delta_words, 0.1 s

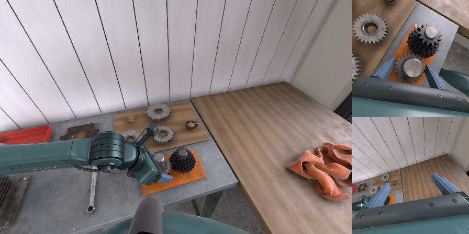R 339 68 267, -20 55 81, 98 4 21, 110. L -46 447 253, 43 85 30, 55 1 -84, 79. Base. Head -8 43. Camera 476, 0 68 73, 100 0 0

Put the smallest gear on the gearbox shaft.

R right 0 L right 0 open 8 B500500500
